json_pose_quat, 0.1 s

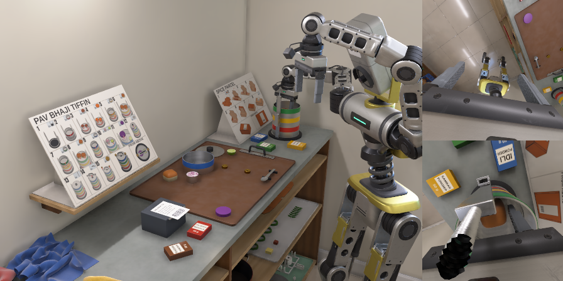R 49 -732 139, 9 0 -100, 54 -84 5, 61. L 389 109 508, 0 0 -100, 0 -100 0, 110. Base. Camera 1079 1347 928, -27 -88 -38, -96 30 0
{"right": {"position": [0.049, -0.732, 0.139], "rotation": [0.014, 0.957, 0.285, 0.044], "gripper": 0.061}, "left": {"position": [0.389, 0.109, 0.508], "rotation": [0.000, 1.000, 0.001, 0.000], "gripper": 0.110}, "base": [0.000, 0.000, 0.000]}

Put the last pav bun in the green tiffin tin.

{"right": {"position": [0.049, -0.732, 0.171]}}
